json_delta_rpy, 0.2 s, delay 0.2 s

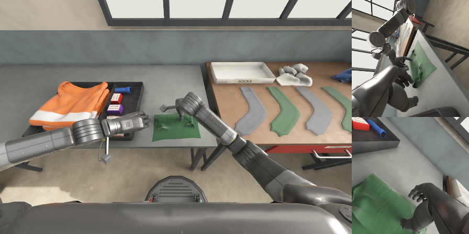R 483 -20 33, 0 0 -100, 99 17 0, 60, tips 15 9 124, 21 84 125, 4 85 125, -13 85 122, -28 86 109. L 382 169 80, 58 0 -81, -17 98 -12, 35, tips 15 -22 124, 21 -72 125, 4 -72 125, -12 -72 122, -28 -74 109. Base. Head 0 52. Camera 90 2 561, 58 0 -82, 0 -100 0

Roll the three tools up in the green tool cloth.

{"right": {"position": {"x": 0.4, "y": 0.1, "z": -3.7}, "grip": 0.62}}
